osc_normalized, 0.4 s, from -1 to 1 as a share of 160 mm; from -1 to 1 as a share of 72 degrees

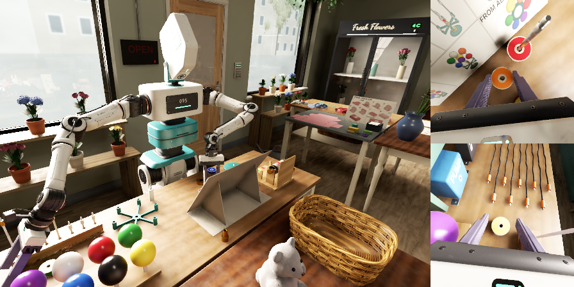R 380 -825 64, -1 -61 -79, -100 0 1, 71. L 369 23 38, 18 -12 -98, -55 -83 0, 55. Base. Camera 1174 -702 733, -68 63 -38, 67 74 3

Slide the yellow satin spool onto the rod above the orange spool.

[0.000, 0.000, 0.000, 0.000, 0.000, 0.000, -0.12, 0.053, 0.207, 0.481, -0.004, -0.004, 0.047, 0.26, 0.000, 0.000, 0.000]
